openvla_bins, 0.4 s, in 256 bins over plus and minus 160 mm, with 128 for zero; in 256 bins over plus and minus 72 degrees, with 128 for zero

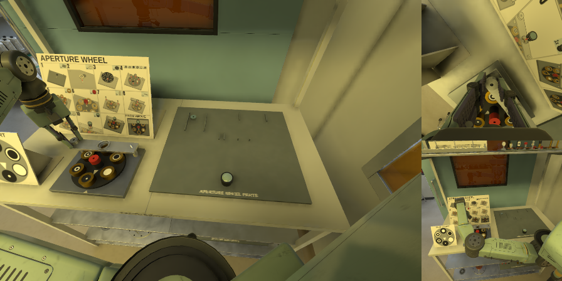R -471 -7 580, 0 67 74, 64 -57 52, 23. Base. Camera 1310, 0 -67 -74

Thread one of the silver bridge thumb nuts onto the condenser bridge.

128 128 128 128 155 158 29 128 128 128
